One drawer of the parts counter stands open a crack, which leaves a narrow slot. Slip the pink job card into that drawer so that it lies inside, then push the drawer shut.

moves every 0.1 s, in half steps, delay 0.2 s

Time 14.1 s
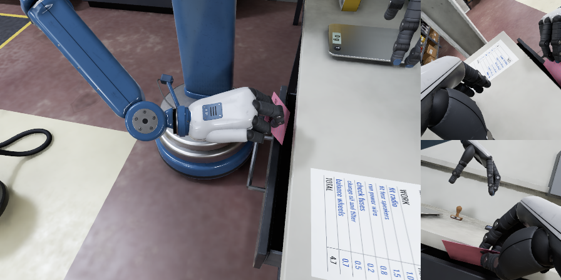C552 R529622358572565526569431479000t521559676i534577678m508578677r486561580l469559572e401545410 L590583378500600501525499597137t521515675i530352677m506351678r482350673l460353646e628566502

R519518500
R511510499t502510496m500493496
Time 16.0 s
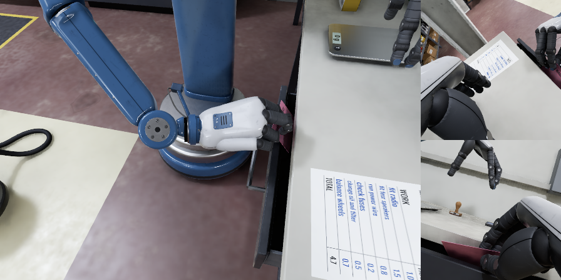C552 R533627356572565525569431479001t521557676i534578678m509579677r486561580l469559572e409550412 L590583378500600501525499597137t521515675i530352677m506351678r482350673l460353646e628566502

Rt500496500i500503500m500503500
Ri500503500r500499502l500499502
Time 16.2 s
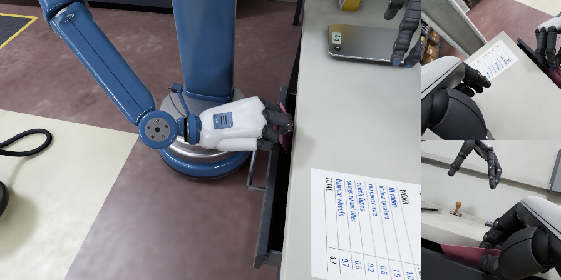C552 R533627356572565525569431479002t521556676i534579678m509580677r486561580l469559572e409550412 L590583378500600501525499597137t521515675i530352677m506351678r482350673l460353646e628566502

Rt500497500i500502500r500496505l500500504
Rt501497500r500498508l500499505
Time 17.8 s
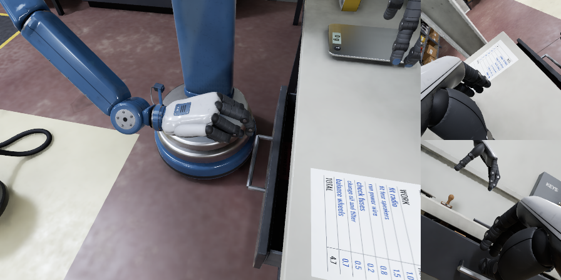C552 R512638362579560492559421483013t521549677i534583678m509584678r486557594l469555584e379560423 L590583378500600501525499597137t521515675i530352677m506351678r482350673l460353646e628566502

R505570506487512494500
R523546499490508497500
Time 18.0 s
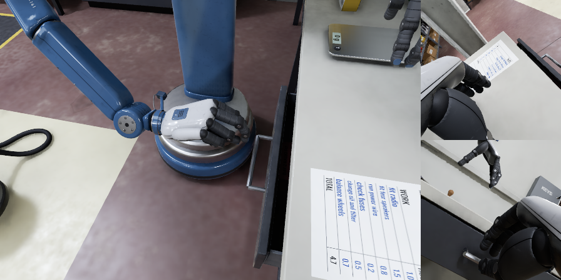C552 R512644362580558487556419485013t521549677i534583678m509584678r486557594l469555584e379564426 L590583378500600501525499597137t521515675i530352677m506351678r482350673l460353646e628566502

R540522494
R550504488
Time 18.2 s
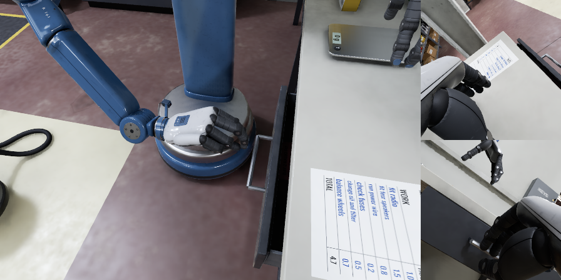C552 R513651362581556481554417486013t521549677i534583678m509584678r486557594l469555584e383571430 L590583378500600501525499597137t521515675i530352677m506351678r482350673l460353646e628566502

R549500490499502502500m500501500
R551496491
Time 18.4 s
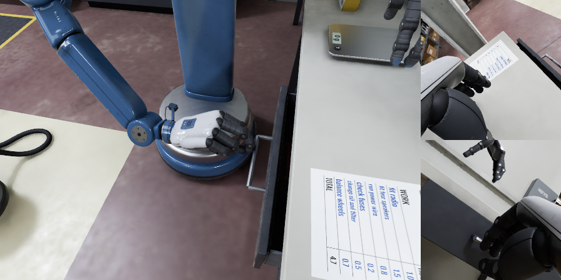C552 R517653361581555480554417487011t521549677i534582678m509581677r486557594l469555584e389574431 L590583378500600501525499597137t521515675i530352677m506351678r482350673l460353646e628566502

R547496492i500502501
R540496494m500504502
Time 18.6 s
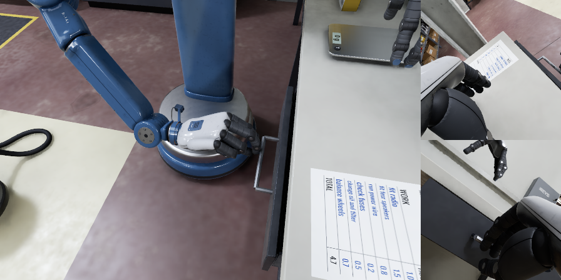C552 R522653360581556480554417486011t521549677i534582678m509581677r486557594l469555584e394575431 L590583378500600501525499597137t521515675i530352677m506351678r482350673l460353646e628566502

R531496495i500503501
R518496497m500504502
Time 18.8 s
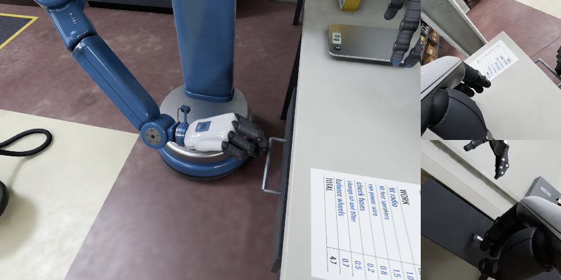C552 R527653358581556480554417486011t521549677i533582678m509582677r486557594l469555584e399575430 L590583378500600501525499597137t521515675i530352677m506351678r482350673l460353646e628566502

R508494500
Ri501504501m501506503
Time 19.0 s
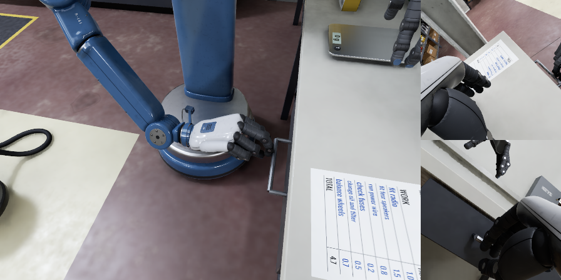C552 R529653358581556480554417486011t521549677i533581678m509581677r486557594l469555584e402575430 L590583378500600501525499597137t521515675i530352677m506351678r482350673l460353646e628566502

Ri501505501m501507503
R503496503t500499500i501506501m501508503
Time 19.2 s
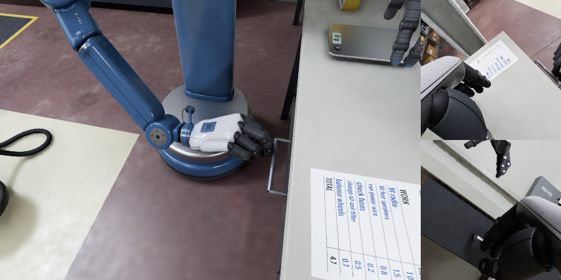C552 R529653358580556479554417486011t521549677i533581678m509581677r486557594l469555584e402575430 L590582378500600501525499597137t521515675i530352677m506351678r482350673l460353646e628566502

R481494509t500496500i501510501m500513503
R457490516t500492500i501515501m500517503
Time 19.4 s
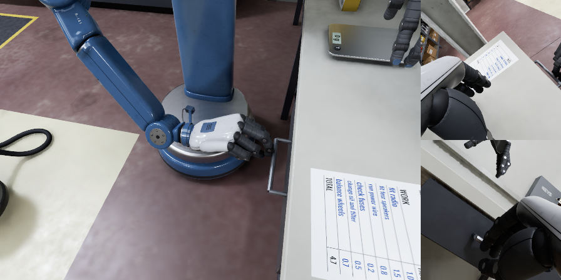C552 R529653358580556479554417486011t521549677i533582677m509581677r486557594l469555584e402575430 L590583378500600501525499597137t521515675i530352677m506351678r482350673l460353646e628566502

R440476517t500490500i500512500m500518501
R436460518t500490500m500506499e418484506
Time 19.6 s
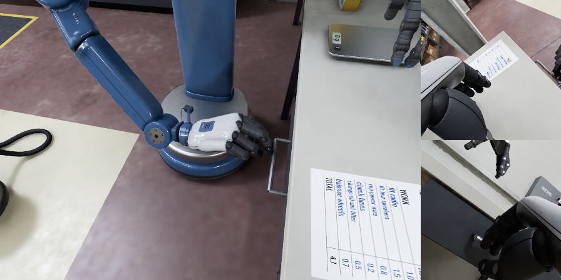C552 R527653359580556479554417486022t521547677i534589678m509590679r486557594l469555584e400575430 L591583378500600501525499597137t521515675i530352677m506351678r482350673l460353646e628566502

R440446517i499501500m500499499 L497496503
R448444517m500496499
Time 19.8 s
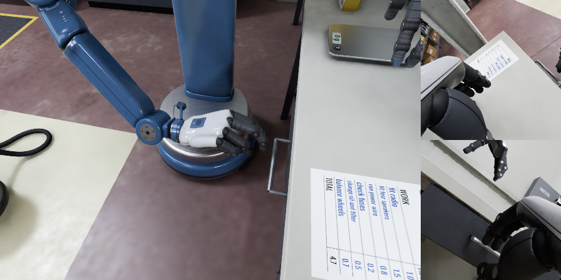C552 R521650360580556479554417486038t521540677i534597678m509601679r486557594l469555584e392574430 L591583378500600501525499597137t521515675i530352677m506351678r482350673l460353646e628566502

R470460509i500499500
hold
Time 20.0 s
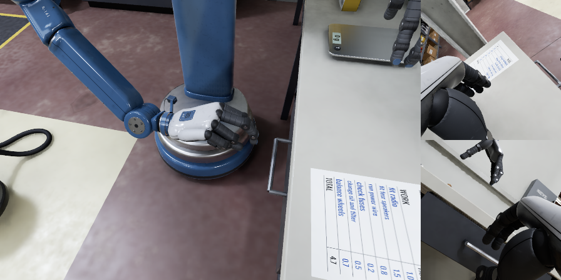C552 R514645362580556479555417486041t521536677i534598678m509599679r486557594l469555584e382572432 L590582378500600501525499597137t521515675i530352677m506351678r482350673l460353646e628566502

R501498504
L499498502
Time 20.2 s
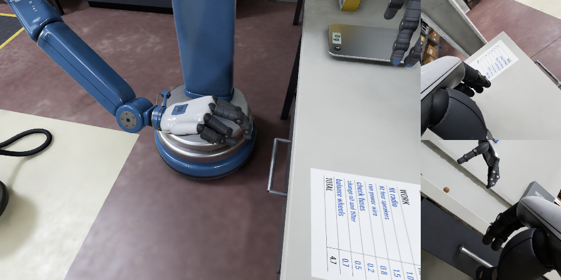C552 R511641362580556479555417486041t521536677i534597678m509598678r486557594l469555584e376569432 L590582378500600501525499597137t521515675i530352677m506351678r482350673l460353646e628566502

hold
hold
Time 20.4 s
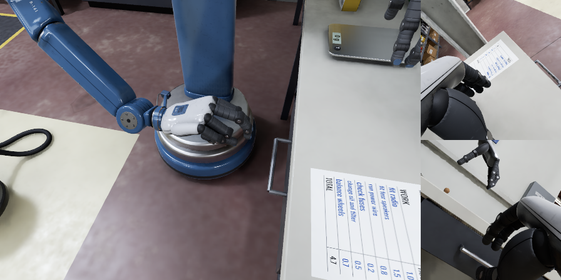C552 R512642362580556479555417486041t521536677i534597678m509598678r486557594l469555584e376569432 L591583378500600501525499597137t521515675i530352677m506351678r482350673l460353646e628566502

hold
hold
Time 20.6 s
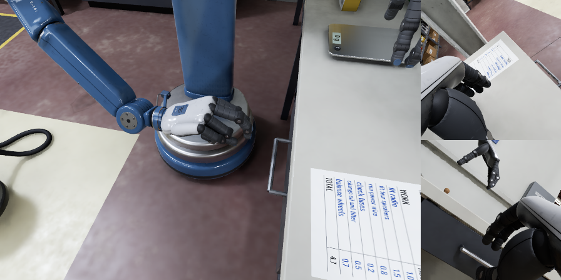C552 R512642362580556479554417486041t521536677i534597678m509598678r486557594l469555584e376569432 L590583378500600501525499597137t521515675i530352677m506351678r482350673l460353646e628566502

hold
hold
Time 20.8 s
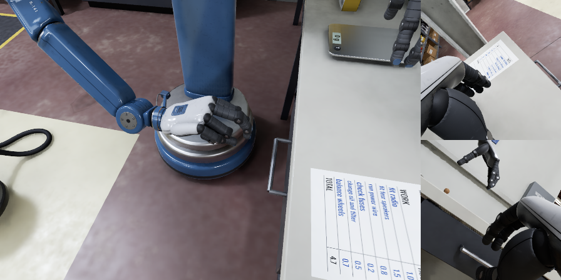C552 R512642362580556479554417486041t521536677i534597678m509598678r486557594l469555584e376569432 L590583378500600501525499597137t521515675i530352677m506351678r482350673l460353646e628566502

hold
hold
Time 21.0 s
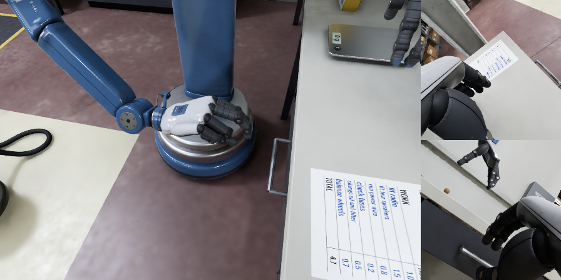C552 R512642362580556479554417486041t521536677i534597678m509598678r486557594l469555584e376569432 L590583378500600501525499597137t521515675i530352677m506351678r482350673l460353646e628566502

hold
hold
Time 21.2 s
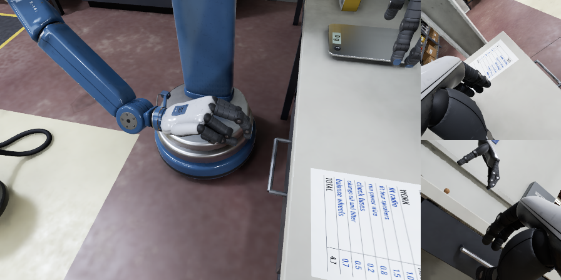C552 R512642362580556479554417486041t521536677i534597678m509598678r486557594l469555584e376569432 L590583378500600501525499597137t521515675i530352677m506351678r482350673l460353646e628566502

hold
hold
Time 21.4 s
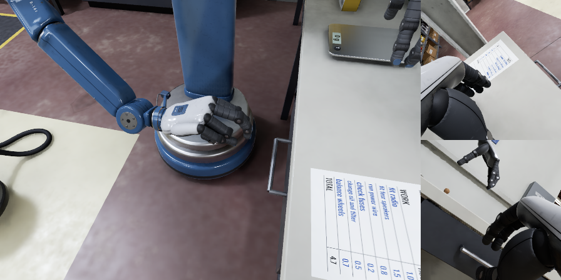C552 R512642363580556479554417486041t521536677i534597678m509598678r486557594l469555584e376569432 L590583378500600501525499597137t521515675i530352677m506351678r482350673l460353646e628566502

done
